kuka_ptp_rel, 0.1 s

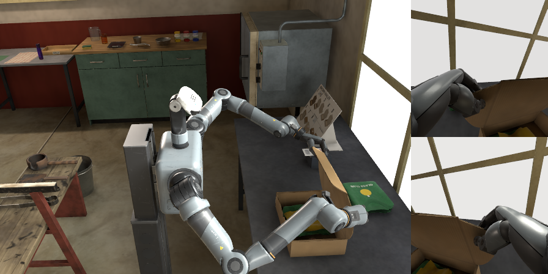R joints 32 41 -8 99 66 -60 37, 688 -192 248, 11 72 -69, 99 0 16, 0, tips 17 41 122, 24 56 123, 6 56 123, -13 55 121. L joints 78 84 -86 107 89 -11 62, 675 198 249, 15 -70 -69, -99 -7 -14, 0, tips 17 -40 122, 24 -56 124, 6 -57 123, -13 -56 121. Torso joints 634. Base. Camera 191 -1305 1210, -3 87 -48, 100 1 -4

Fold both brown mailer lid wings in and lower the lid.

R: PTP_REL {A1 -0.53, A2 -0.04, A3 -0.11, A4 0.82, A5 -1.38, A6 0.39, A7 1.41}
R: SET_thumb({thumb_x 0.0, thumb_y -1.1, thumb_z 1.1})
R: SET_index({index_x 0.8, index_y 1.1, index_z 1.1})
R: SET_middle({middle_x 0.0, middle_y -0.3, middle_z 1.2})
L: PTP_REL {A1 -0.80, A2 0.29, A3 -0.54, A4 0.60, A5 -9.33, A6 0.87, A7 9.27}
L: SET_thumb({thumb_x -0.1, thumb_y -1.5, thumb_z 0.3})
L: SET_middle({middle_x 0.0, middle_y 0.8, middle_z -1.1})
L: SET_ring({ring_x 0.0, ring_y -0.9, ring_z 0.9})
